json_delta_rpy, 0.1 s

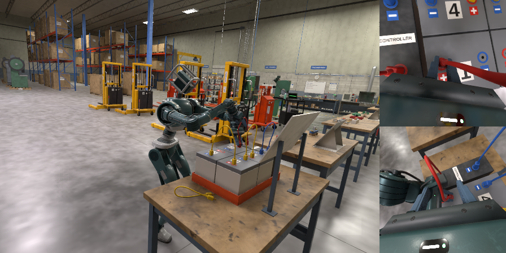R 555 -43 381, 40 60 -69, 83 -55 0, 66. L 563 -47 229, 43 -39 -81, -70 -72 -2, 19. Base. Camera 766 -1572 665, -36 91 -22, 92 38 7

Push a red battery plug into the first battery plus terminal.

{"right": {"position": {"x": -6.4, "y": -9.3, "z": 6.2}, "grip": 0.64}, "left": {"position": {"x": -0.7, "y": 1.0, "z": 4.5}, "grip": 0.00}}
